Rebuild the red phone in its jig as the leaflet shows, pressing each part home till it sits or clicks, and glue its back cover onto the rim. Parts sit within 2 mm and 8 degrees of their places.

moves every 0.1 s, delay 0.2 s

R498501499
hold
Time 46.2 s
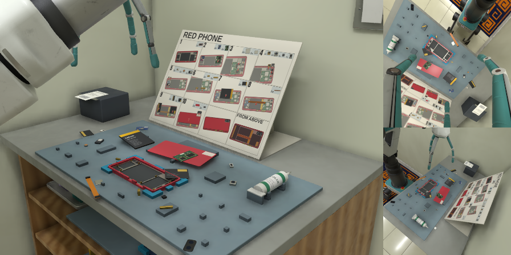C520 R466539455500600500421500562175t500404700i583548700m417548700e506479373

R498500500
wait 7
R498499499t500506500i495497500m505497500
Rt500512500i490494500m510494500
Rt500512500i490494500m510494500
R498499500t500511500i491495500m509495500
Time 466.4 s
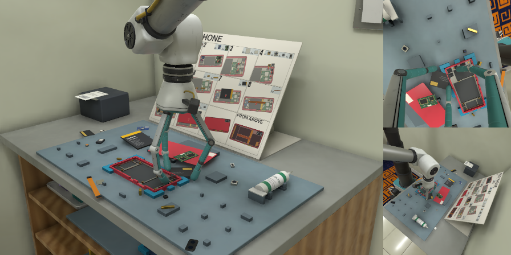C520 R494598436496600495401497512059t500463698i529517697m470523698e516478363

hold
hold
hold
hold
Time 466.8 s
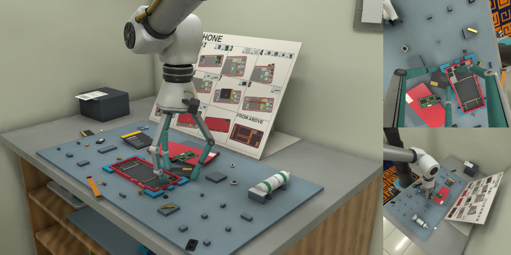C520 R494598436496600495401497512059t500463698i529517697m470523698e516478363

hold
hold
hold
hold
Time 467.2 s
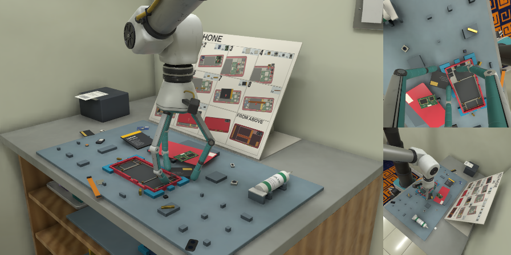C520 R494598436496600495401497512059t500463698i529517697m470523698e516478363

hold
hold
hold
hold
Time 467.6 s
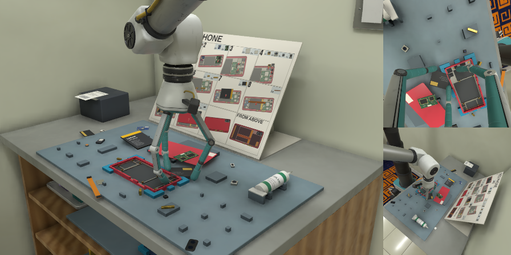C520 R494598436496600495401497512059t500463698i529517697m470523698e516478363

hold
hold
hold
hold
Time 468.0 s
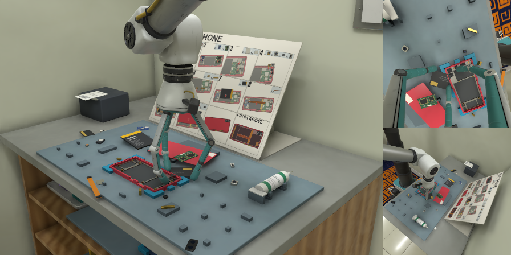C520 R494598436496600495401497512059t500463698i529517697m470523698e516478363

hold
hold
hold
hold
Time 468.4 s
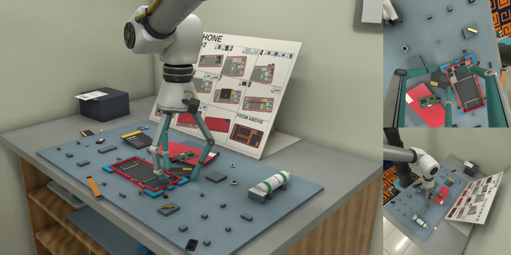C520 R494598436496600495401497512059t500463698i529517697m470523698e516478363

hold
hold
hold
hold
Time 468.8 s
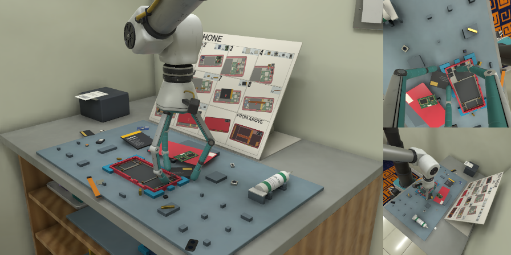C520 R494598436496600495401497512059t500463698i529517697m470523698e516478363

hold
hold
hold
hold
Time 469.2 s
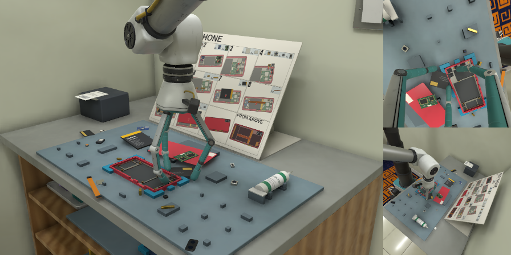C520 R494598436496600495401497512059t500463698i529517697m470523698e516478363

hold
hold
hold
R500510503
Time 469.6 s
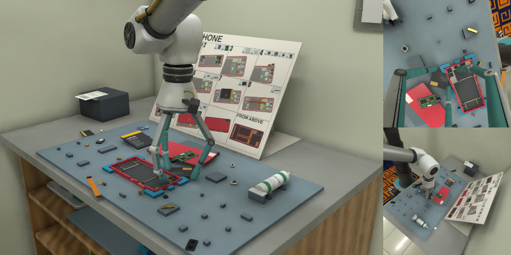C520 R494598436496600495401497512059t500463698i529517697m470523698e516478363

hold
R501510503
R501510504
hold
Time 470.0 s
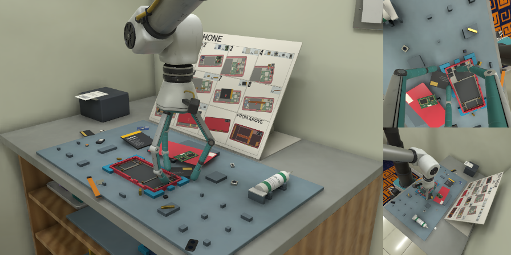C520 R494598436496600495401497512059t500463698i529517697m470523698e516478363

hold
hold
hold
hold
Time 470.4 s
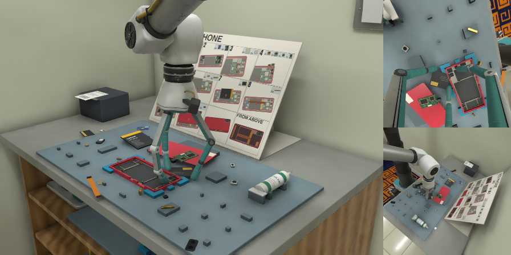C520 R494598437496600495401497512059t500464698i529517697m470523698e516478363

hold
hold
hold
hold
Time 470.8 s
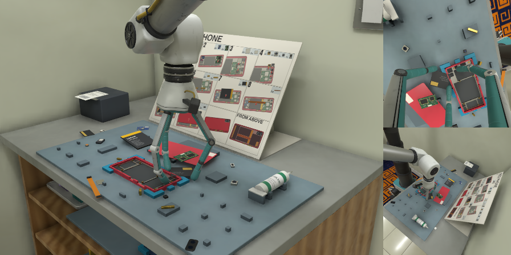C520 R494598437496600495401497512059t500464698i529517697m470523698e516478363

hold
hold
hold
hold
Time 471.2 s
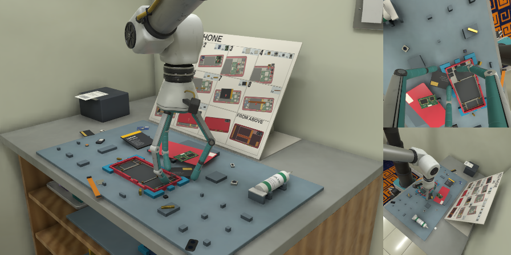C520 R494598437496600495401497512059t500464698i529517697m470523698e516478363

hold
hold
hold
hold
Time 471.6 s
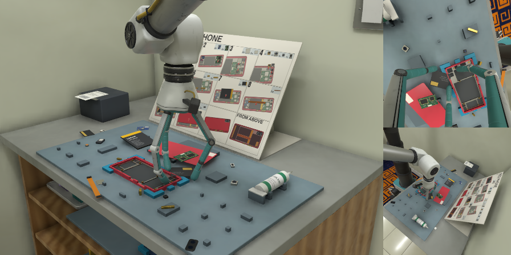C520 R494598437496600495401497512059t500464698i529517697m470523698e516478363

hold
hold
hold
hold
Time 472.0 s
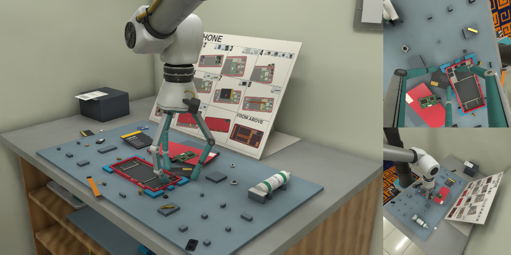C520 R494598437496600495401497512059t500464698i529517697m470523698e516478363

hold
hold
hold
hold
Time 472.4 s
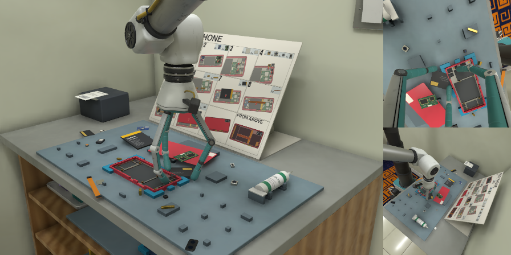C520 R494598437496600495401497512059t500464698i529517697m470523698e516478363

hold
hold
hold
hold
